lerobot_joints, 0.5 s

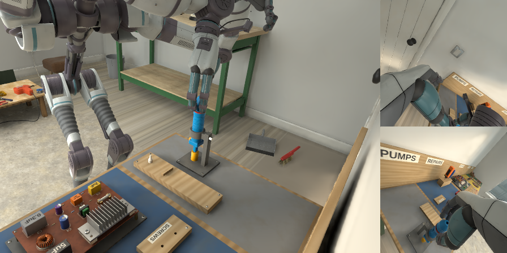R joints 155 10 -113 93 91 -98 131, 761 53 200, 0 -1 -100, 56 -83 1, 42, tips 21 26 154, 34 89 155, 9 88 155. L joints 76 61 2 126 77 -81 104, 666 301 401, 36 -84 -40, -83 -48 27, 119, tips 21 14 152, 30 -130 154, 6 -130 154. Torso joints 289. Camera 1217 -395 488, -64 58 -50, 64 77 8
{"right_j1.pos": 154.5, "right_j2.pos": 9.7, "right_j3.pos": -113.2, "right_j4.pos": 92.5, "right_j5.pos": 90.6, "right_j6.pos": -97.7, "right_j7.pos": 130.6, "right_grip.pos": 36, "right_thumb_x.pos": 20.6, "right_thumb_y.pos": 25.8, "right_thumb_z.pos": 153.5, "right_index_x.pos": 33.5, "right_index_y.pos": 88.8, "right_index_z.pos": 154.8, "right_middle_x.pos": 8.5, "right_middle_y.pos": 88.4, "right_middle_z.pos": 154.6, "left_j1.pos": 76.3, "left_j2.pos": 61.2, "left_j3.pos": 1.9, "left_j4.pos": 125.8, "left_j5.pos": 77.4, "left_j6.pos": -81.2, "left_j7.pos": 103.9, "left_grip.pos": 100, "left_thumb_x.pos": 21.4, "left_thumb_y.pos": 13.5, "left_thumb_z.pos": 151.9, "left_index_x.pos": 29.9, "left_index_y.pos": -129.6, "left_index_z.pos": 153.6, "left_middle_x.pos": 5.8, "left_middle_y.pos": -130.1, "left_middle_z.pos": 154.5, "t1.pos": 288.8}

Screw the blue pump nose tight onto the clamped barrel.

{"right_j1.pos": 152.9, "right_j2.pos": 24.2, "right_j3.pos": -109.4, "right_j4.pos": 106.2, "right_j5.pos": 74.1, "right_j6.pos": -71.4, "right_j7.pos": 87.0, "right_grip.pos": 34, "right_thumb_x.pos": 21.1, "right_thumb_y.pos": 27.8, "right_thumb_z.pos": 153.5, "right_index_x.pos": 33.3, "right_index_y.pos": 88.9, "right_index_z.pos": 154.9, "right_middle_x.pos": 8.5, "right_middle_y.pos": 88.5, "right_middle_z.pos": 154.6, "left_j1.pos": 76.6, "left_j2.pos": 61.2, "left_j3.pos": 1.6, "left_j4.pos": 125.7, "left_j5.pos": 77.3, "left_j6.pos": -81.3, "left_j7.pos": 104.0, "left_grip.pos": 100, "left_thumb_x.pos": 21.3, "left_thumb_y.pos": 13.5, "left_thumb_z.pos": 151.9, "left_index_x.pos": 29.9, "left_index_y.pos": -129.6, "left_index_z.pos": 153.6, "left_middle_x.pos": 5.8, "left_middle_y.pos": -130.1, "left_middle_z.pos": 154.5, "t1.pos": 288.2}
